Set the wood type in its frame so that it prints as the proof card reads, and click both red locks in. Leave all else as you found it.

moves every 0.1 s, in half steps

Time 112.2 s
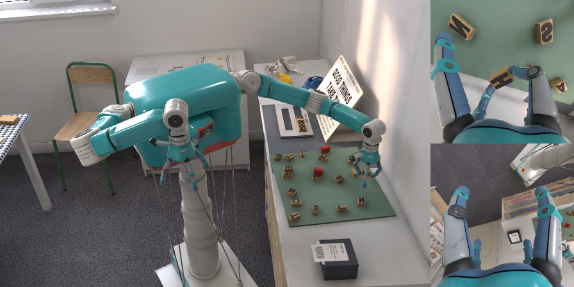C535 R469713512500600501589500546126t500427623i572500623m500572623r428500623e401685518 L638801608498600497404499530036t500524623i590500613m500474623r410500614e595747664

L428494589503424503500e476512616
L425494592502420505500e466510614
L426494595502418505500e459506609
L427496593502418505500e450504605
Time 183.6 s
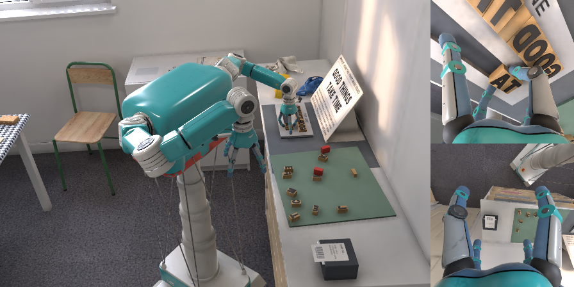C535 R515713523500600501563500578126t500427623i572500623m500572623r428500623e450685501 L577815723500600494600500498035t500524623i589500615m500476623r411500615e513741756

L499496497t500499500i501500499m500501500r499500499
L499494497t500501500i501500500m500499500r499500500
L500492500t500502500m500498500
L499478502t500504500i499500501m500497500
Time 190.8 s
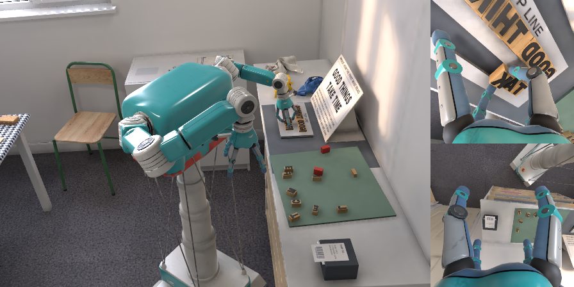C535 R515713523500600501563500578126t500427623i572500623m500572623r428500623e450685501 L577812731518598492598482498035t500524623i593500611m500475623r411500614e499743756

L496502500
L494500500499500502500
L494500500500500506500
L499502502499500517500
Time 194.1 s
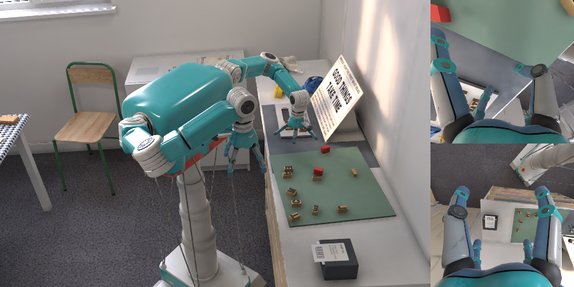C535 R515713523500600501563500578126t500427623i572500623m500572623r428500623e450685501 L577802674494600503466501406048t500531623i596500608m500469623r407500611e552738739

L486496408498592499500e553542431
L482496408498592499500e550538427
L473496409498592499500e544538425
L465496412498590499500e537536422
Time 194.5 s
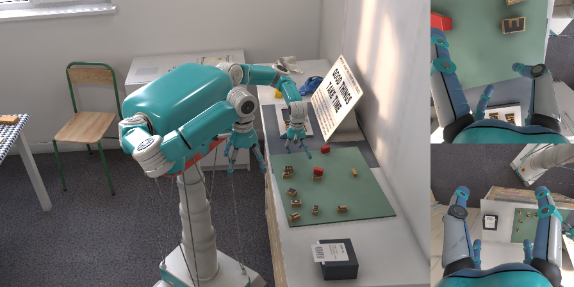C535 R515713523500600501563500578126t500427623i572500623m500572623r428500623e450685501 L573802654497600506413500451048t500531623i596500608m500469623r407500611e563747722

L463504422498582499500
L464514435498570499500
L471518455499550502500
L480516474499530502500
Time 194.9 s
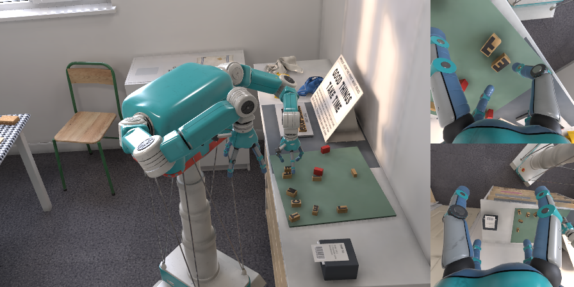C535 R515713523500600501563500578126t500427623i572500623m500572623r428500623e450685501 L566805639500600506400500501048t500531623i596500608m500469623r407500611e568753709

L489508489
L494500498498504499500
hold
hold
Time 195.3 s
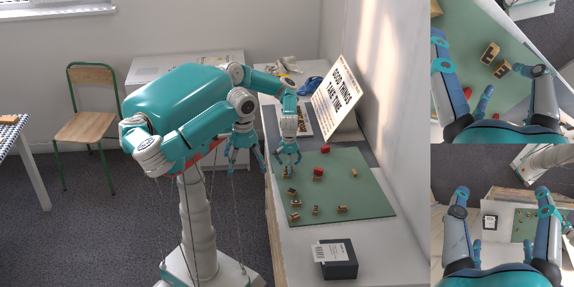C535 R515713523500600501563500578126t500427623i572500623m500572623r428500623e450685501 L565807638500600505400500508048t500531623i596500608m500469623r407500611e568754708

L500496500500498500500
hold
L499498502
L503510503
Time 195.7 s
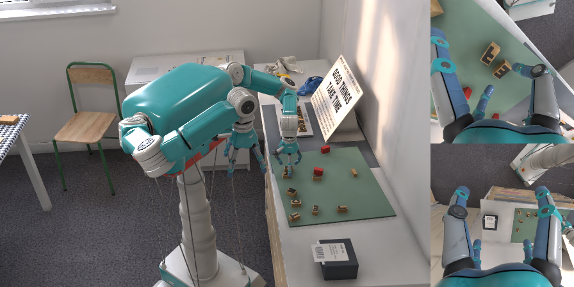C535 R515713523500600501563500578126t500427623i572500623m500572623r428500623e450685501 L565807638500600505400500507048t500531623i596500608m500469623r407500611e568754708

L504520506500498500500
L502526505
L501526503500498500500t500495500m500505500
L499520502
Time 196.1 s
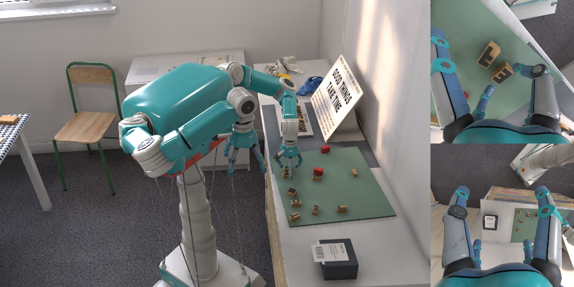C535 R515713523500600501563500578126t500427623i572500623m500572623r428500623e450685501 L566812639500600505400500506047t500530623i596500608m500470623r407500611e567756708

L499510502t500495500m500505500
L499502502t500495500m500505500
Lt500495500m500505500
Lt500495500m500505500
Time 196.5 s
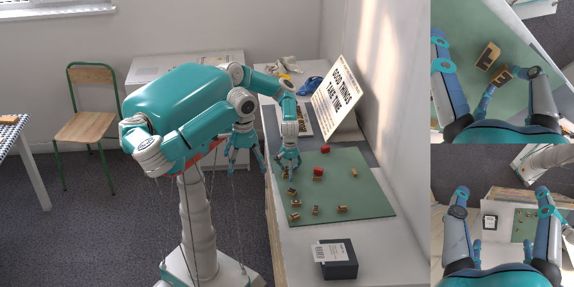C535 R515713523500600501563500578126t500427623i572500623m500572623r428500623e450685501 L566814639500600505400500506035t500524624i596500608m500475624r407500611e566756708

L500496500t500498499i499500501m500504499r497500497
L500486500t500498498i497500503m500504498r498500499
L500476500r499500499
L500466500i495500504
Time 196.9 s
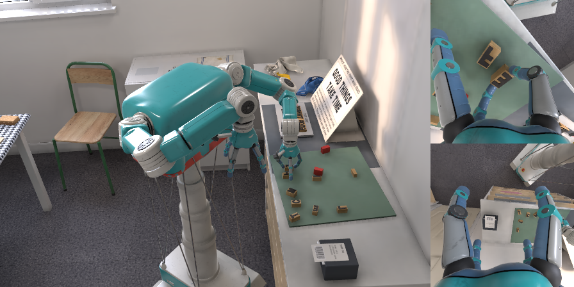C535 R515713523500600501563500578126t500427623i572500623m500572623r428500623e450685501 L566811639500600505400500506035t500524623i594500610m500476623r406500611e567755708

L499460502i498500502r501500501e504492500
L499466502r503500502
L497478501i498500501
L498486499i499500500r501500501
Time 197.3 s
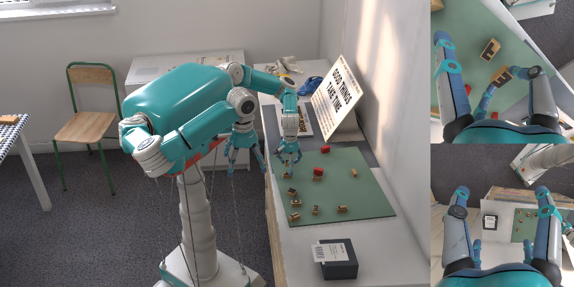C535 R515713523500600501563500578126t500427623i572500623m500572623r428500623e450685501 L566806639500600505400500506035t500524623i591500613m500476623r409500613e568754708

Lr501500501
L499496502i499500501
Li499500501r501500500
hold
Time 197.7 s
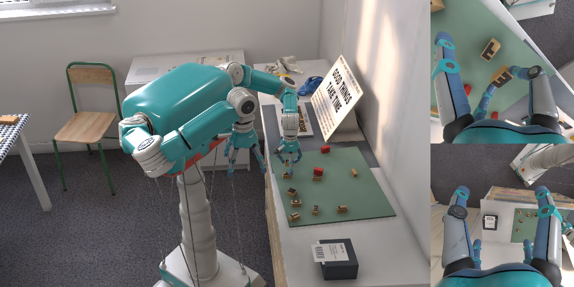C535 R515713523500600501563500578126t500427623i572500623m500572623r428500623e450685501 L566805639500600505400500506035t500524623i590500613m500476623r410500614e568753708

Lr501500500
L502490505500494500500
L509480515500486500500
L519476532499468502500
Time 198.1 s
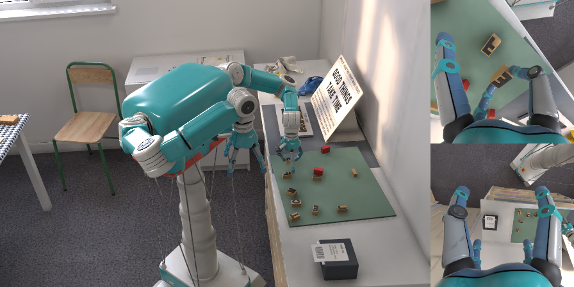C535 R515713523500600501563500578126t500427623i572500623m500572623r428500623e450685501 L567803641499600505400500497035t500524623i590500614m500476623r411500614e568752710

L531480552501446503500
L538486570500430504500
L543492585498416506500
L541496593498408506500e457460584
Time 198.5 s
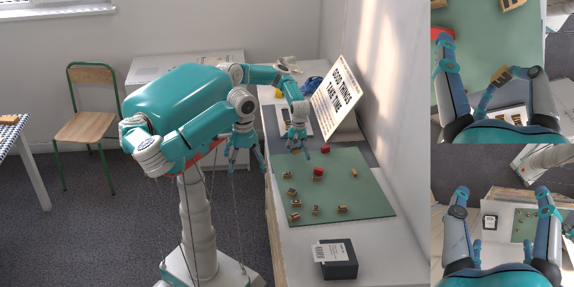C535 R515713523500600501563500578126t500427623i572500623m500572623r428500623e450685501 L576801657493600502417496444035t500524623i590500614m500476623r411500614e563745724

L538498596498408504500e450462579
L533498598497408503500
L528496600497406503500
L521496602497406503500
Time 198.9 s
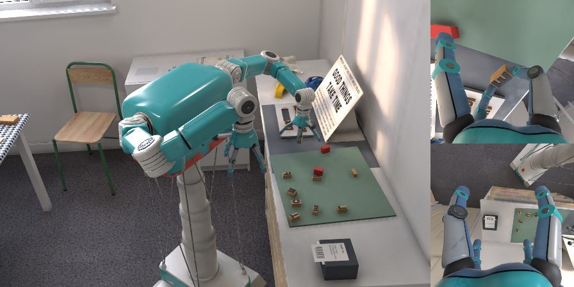C535 R515713523500600501563500578126t500427623i572500623m500572623r428500623e450685501 L583801678492599494475492404035t500524623i590500614m500476623r411500614e552735740

L513498603496408500500e425470560
L508498605496408498500e414488555
L501498607496408498500
L495496606494408498500
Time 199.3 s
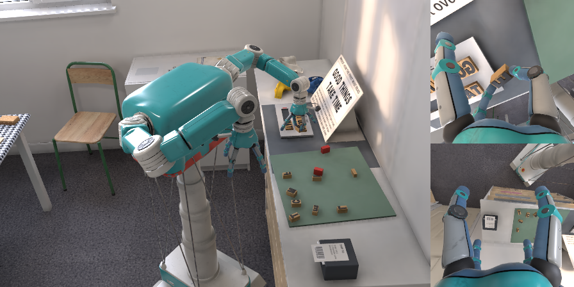C535 R515713523500600501563500578126t500427623i572500623m500572623r428500623e450685501 L585801700499599486543488411035t500524623i590500614m500476623r411500614e534731752

L490496606494408498500
L483500608497408497500
L478506606497408497500
L472512599498414495500e404542501
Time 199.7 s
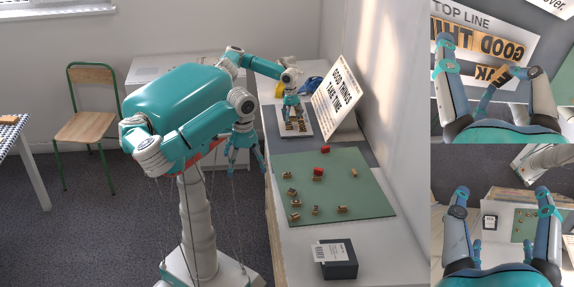C535 R515713523500600501563500578126t500427623i572500623m500572623r428500623e450685501 L581802724512598486590484460035t500524623i590500614m500476623r411500614e512733758

L470520587500424496500e412552492
L474522567501442498500
L483516545501462498500
L492508525501480498500
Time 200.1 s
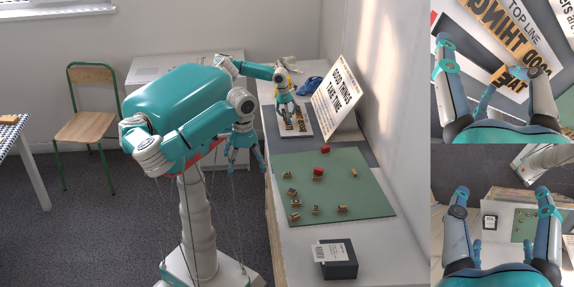C535 R515713523500600501563500578126t500427623i572500623m500572623r428500623e450685501 L577807737518598492598482498035t500524623i590500614m500476623r411500614e498740757

L496502509
hold
L498498499500500500500
hold
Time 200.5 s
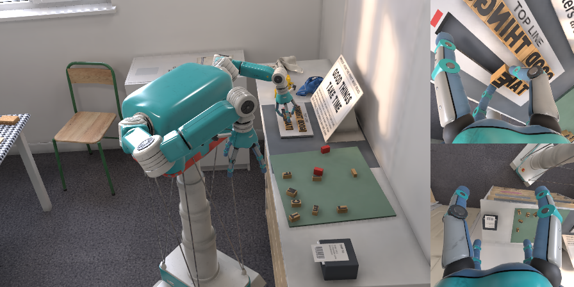C535 R515713523500600501563500578126t500427623i572500623m500572623r428500623e450685501 L577807737518598492598482499035t500524623i590500614m500476623r411500614e497741757

L500496500
hold
hold
hold
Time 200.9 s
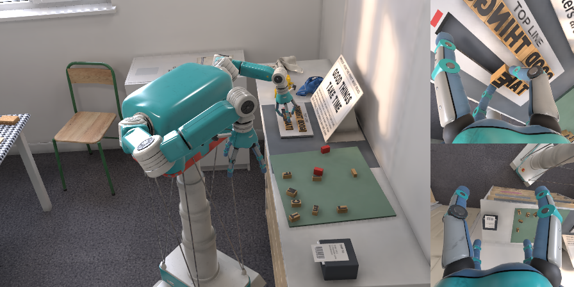C535 R515713523500600501563500578126t500427623i572500623m500572623r428500623e450685501 L577807737518598492598482499035t500524623i590500614m500476623r411500614e497741757

L497508497500504500500
L496518494499506502500
L498518495
L499514497
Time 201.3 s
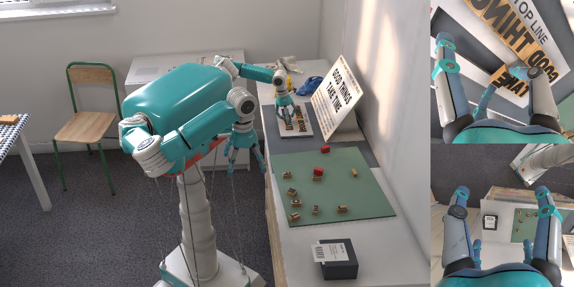C535 R515713523500600501563500578126t500427623i572500623m500572623r428500623e450685501 L576811736517598492598482497035t500524623i590500614m500476623r411500614e497742756

L496508500
L495504502
L495500502
L494500500500500504500
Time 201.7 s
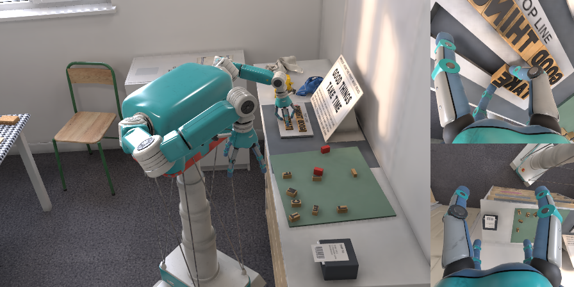C535 R515713523500600501563500578126t500427623i572500623m500572623r428500623e450685501 L576812736517598492598482497035t500525623i590500614m500476623r411500614e497743756

L498502499499500517500
L504504500500500526500t500497500
L507506499501500524500
L506504496500500515500
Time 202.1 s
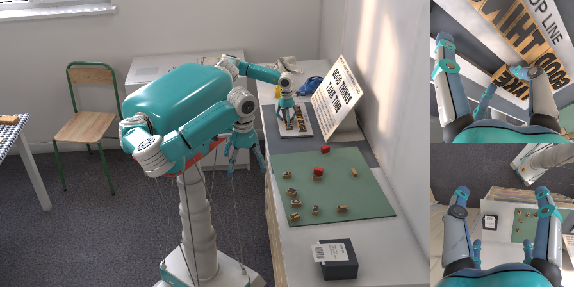C535 R515713523500600501563500578126t500427623i572500623m500572623r428500623e450685501 L577814736501600492600498497035t500526624i590500614m500477623r411500614e506742756

L501500492500500506500t500496499
L500498489
L499498491
L500500496
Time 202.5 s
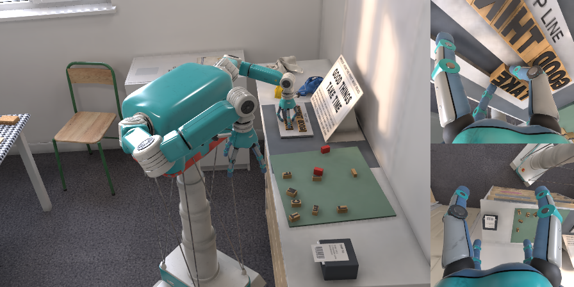C535 R515713523500600501563500578126t500427623i572500623m500572623r428500623e450685501 L577814734500600492600500497035t500525624i590500614m500477623r411500614e508742756

hold
hold
hold
L498496499t500498500m500501500
L498494499t500501500m500501500
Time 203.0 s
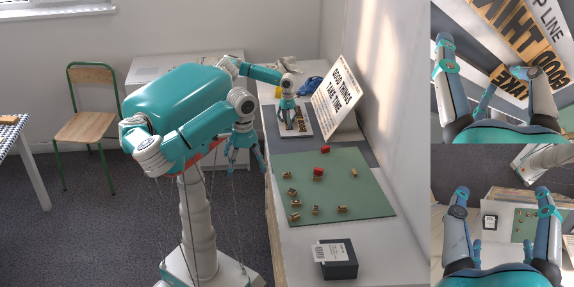C535 R515713523500600501563500578126t500427623i572500623m500572623r428500623e450685501 L577814734500600492600500497036t500526624i590500614m500477623r411500614e508743756

Lt500502500m500498500
L499492502t500503500m500497500
L499478502t500504500m500495500
L501464498t500505499i502500499m500494500r498500499
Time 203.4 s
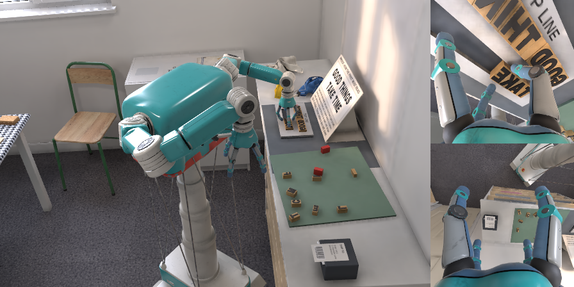C535 R515713523500600501563500578126t500427623i572500623m500572623r428500623e450685501 L577811734500600492600500497043t500529624i590500613m500473623r411500614e508741756

L503454488502504501500t500503499i504500497r496500497
L503452471502510501500i504500496r495500497
L509460443500518500500i503500497m500498500r495500497
L514472415500528500500i503500497
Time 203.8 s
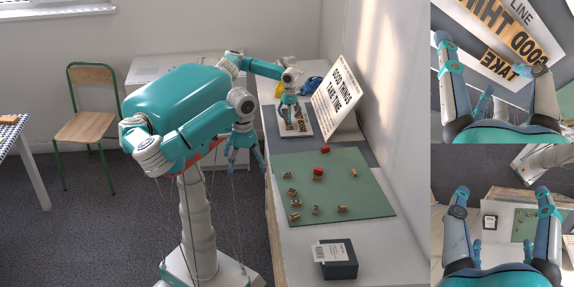C535 R515713523500600501563500578126t500427623i572500623m500572623r428500623e450685501 L578803725499600493599500486049t500532623i592500612m500469623r405500609e511737757

L521484392500536500500i506500495r499500499
L527494379500540500500r499500499
L533496375500540500500i503500497r498500498e598518463
L538496377500542500500i502500498e602522452
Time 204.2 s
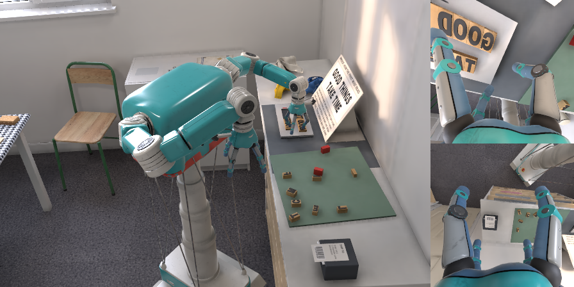C535 R515713523500600501563500578126t500427623i572500623m500572623r428500623e450685501 L584802698497600494590500457049t500532623i595500610m500469623r406500610e529739752

L544496380498542499500e605522440
L547498381498542499500i503500497e602526427
L553496383498542499500e594534415
L560496386500544500500e587536404
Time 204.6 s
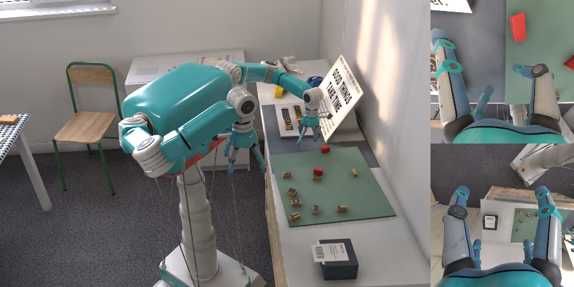C535 R515713523500600501563500578126t500427623i572500623m500572623r428500623e450685501 L595802673495600496572500431049t500532623i594500610m500469623r406500610e551745736

L566496389500544500500e581532395
L569494390498542499500e572524389
L574494394499542497500e565514386
L578496400499542497500e559504379
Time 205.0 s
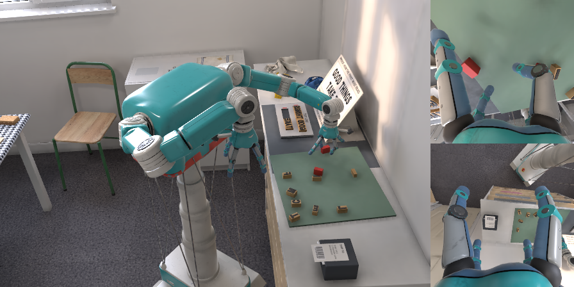C535 R515713523500600501563500578126t500427623i572500623m500572623r428500623e450685501 L611802650494600498546501411049t500532623i594500610m500469623r406500610e568751711

L583496405499542497500e551492376
L583496409499542497500e545480371
L578502422499536497500e533476375
L568512435499530497500
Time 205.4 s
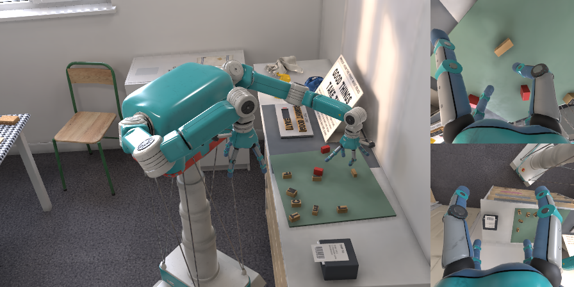C535 R515713523500600501563500578126t500427623i572500623m500572623r428500623e450685501 L629803631494600499518500402049t500532623i594500610m500469623r406500610e578747683

L551518456499522497500
L533516473499514497500
L515510489
L503504497
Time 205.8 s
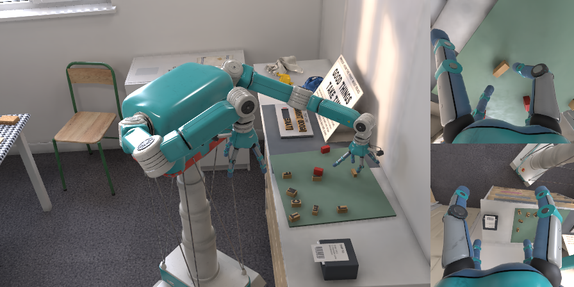C535 R515713523500600501563500578126t500427623i572500623m500572623r428500623e450685501 L635806626494600499509500400049t500532623i594500610m500469623r406500610e579743667

hold
L499498502500500500500
hold
hold
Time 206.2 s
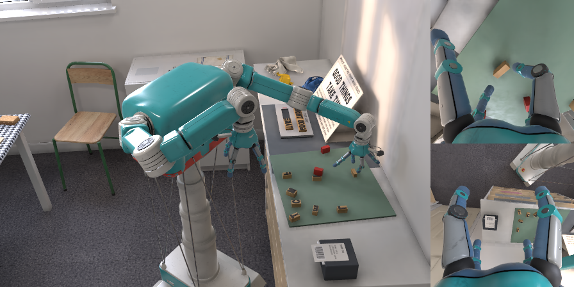C535 R515713523500600501563500578126t500427623i572500623m500572623r428500623e450685501 L636806626494600499509500400049t500532623i594500610m500469623r406500610e579743666

hold
hold
hold
L497496503
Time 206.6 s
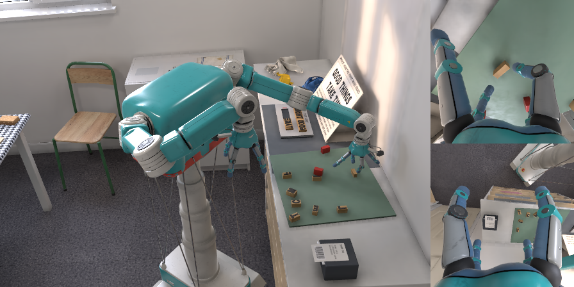C535 R515713523500600501563500578126t500427623i572500623m500572623r428500623e450685501 L635806626494600499509500400049t500532623i594500610m500469623r406500610e579743666

hold
hold
hold
L497510503
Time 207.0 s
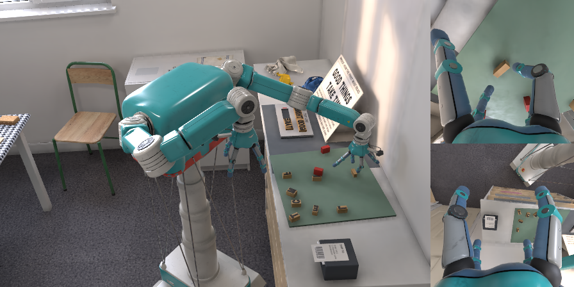C535 R515713523500600501563500578126t500427623i572500623m500572623r428500623e450685501 L635806626494600499509500400049t500532623i594500610m500469623r406500610e579743667

L493522506
L492528508
L495526507t500496500i502500498m500504500
L497520503t500495500
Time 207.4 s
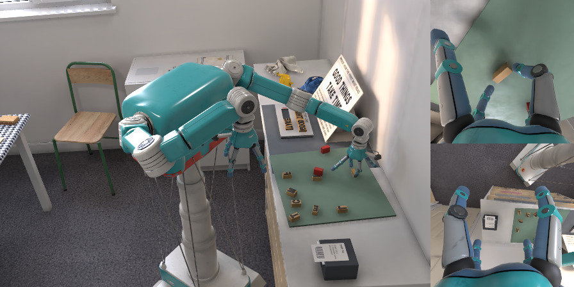C535 R515713523500600501563500578126t500427623i572500623m500572623r428500623e450685501 L634813627494600499510500400046t500530623i594500610m500470623r406500610e578745667

L497510501t500495500m500505500
L499502502501502498500t500495500m500505500
Lt500495500m500505500
L499498502500500500500t500495500m500505500
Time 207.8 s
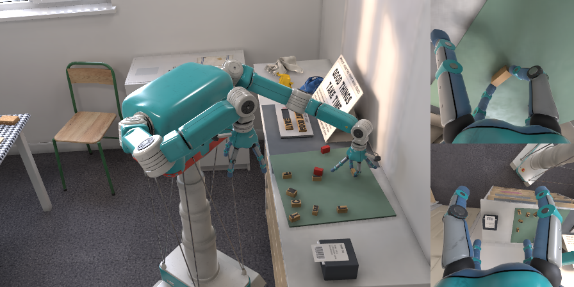C535 R515713523500600501563500578126t500427623i572500623m500572623r428500623e450685501 L634814627495600500509500400036t500524623i594500611m500475623r406500610e577746666

L499496502t500499500m500501500
L498486499t500498499i501500499m500503499r499500499
L497474501m500504498r501500500
L499464502t500496499i499500500m500505498
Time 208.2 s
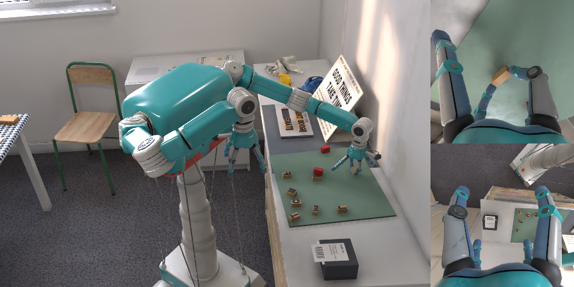C535 R515713523500600501563500578126t500427623i572500623m500572623r428500623e450685501 L634811627495600500509500400035t500524623i593500611m500476623r407500612e578745667

L499462502
L498466499r499500499
L499476502
L499486502
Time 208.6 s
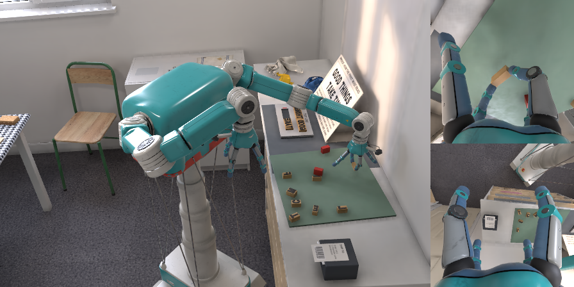C535 R515713523500600501563500578126t500427623i572500623m500572623r428500623e450685501 L634805627495600500509500400035t500524624i589500614m500476623r410500614e579743670

hold
hold
L497498501
L497496501500498500500
L490486509498490499500
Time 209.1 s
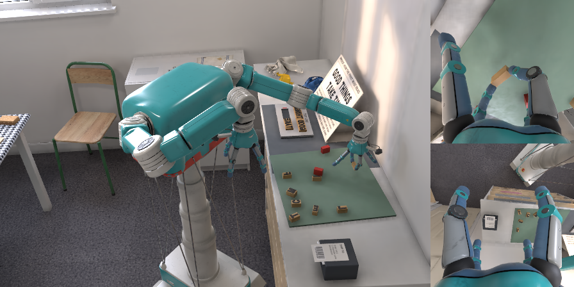C535 R515713523500600501563500578126t500427623i572500623m500572623r428500623e450685501 L634805627495600500509500400035t500524624i589500614m500476623r410500614e579743670

L479476519498478499500
L462476538498456499500
L446482558496438498500e477536607
L431490577494424500500
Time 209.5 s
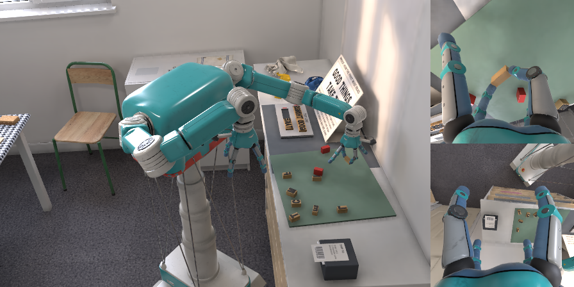C535 R515713523500600501563500578126t500427623i572500623m500572623r428500623e450685501 L626801635496600496539498408035t500524624i589500614m500476623r410500614e577748688

L424496590494414500500
L422496600494414498500
L424496605495420496500e428510626
L430496612497428497500e420500619
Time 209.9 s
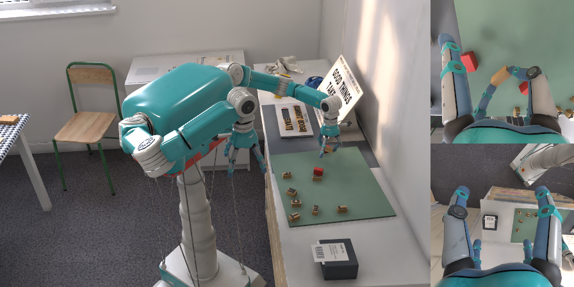C535 R515713523500600501563500578126t500427623i572500623m500572623r428500623e450685501 L610801656503600492586493449035t500524624i589500614m500476623r410500614e563753717

L432498617496436498500e415488612
L437498621497448497500e408478607
L441498625500458496500e401472597
R497496501 L445498627500468496500e396470584
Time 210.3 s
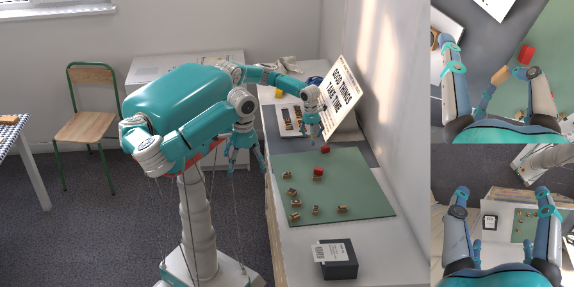C535 R515713523500600501563500578126t500427623i572500623m500572623r428500623e450686501 L597801682510599492599489487035t500524624i589500614m500476623r410500614e543748741

L449498628499478497500e390470571
L453498630500488496500e387470559
L456498631e388472546
L456504631502498496500
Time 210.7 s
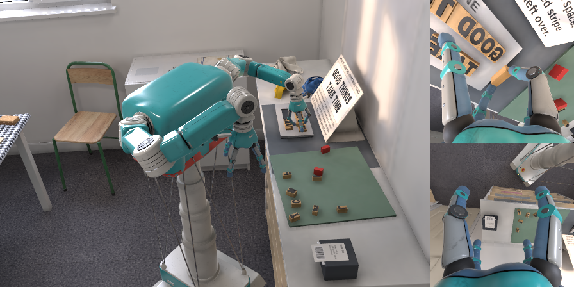C535 R515713523500600501563500578126t500427623i572500623m500572623r428500623e450685501 L586801710514599492599486498035t500524624i589500614m500476623r410500614e518742754

L459510630500500496500
L463518619500500494500
L469524600e433508500
L477520571501500498500e454528490
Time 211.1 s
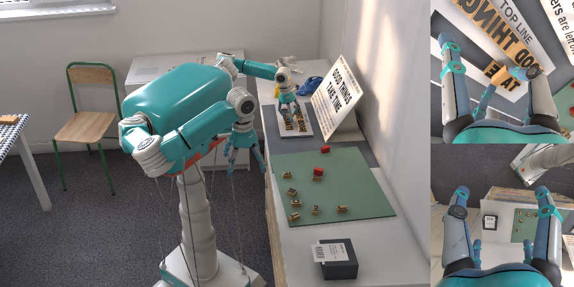C535 R514713523500600501563500578126t500427623i572500623m500572623r428500623e450685501 L579805735518598491598482499035t500524624i589500614m500476623r410500614e500740757

L485514541e473522491
L492506518
hold
L500498500
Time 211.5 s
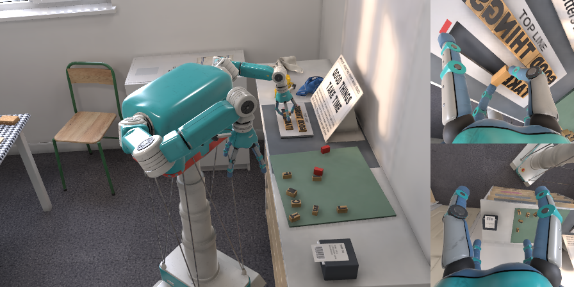C535 R515713523500600501563500578126t500427623i572500623m500572623r428500623e450685501 L577807741518598491598482498035t500524624i589500614m500476623r410500614e496743756

hold
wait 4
L501496498
hold
hold
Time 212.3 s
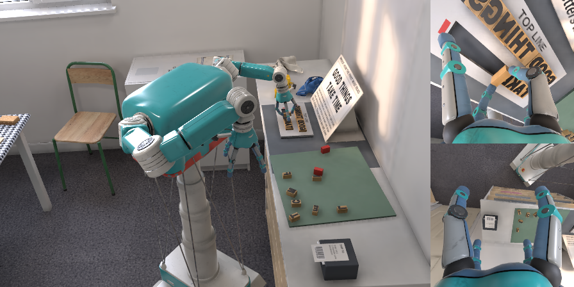C535 R515713523500600501563500578126t500427623i572500623m500572623r428500623e450685501 L577807741518598492598482498035t500524624i589500614m500476623r410500614e496743756

hold
L501506498
L500516496501500498500
L499518497
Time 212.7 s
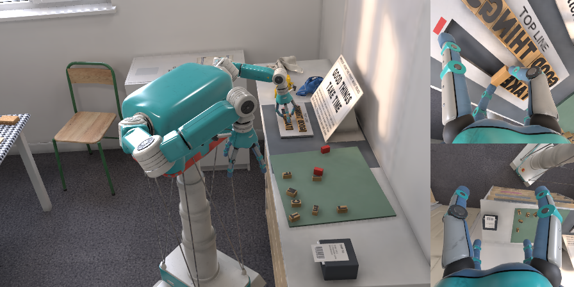C535 R515713523500600501563500578126t500427623i572500623m500572623r428500623e450685501 L577810740518598492598481498035t500524624i589500614m500476623r410500614e497744755

L500514500
L497508501
L495504502
L493500501501500503500
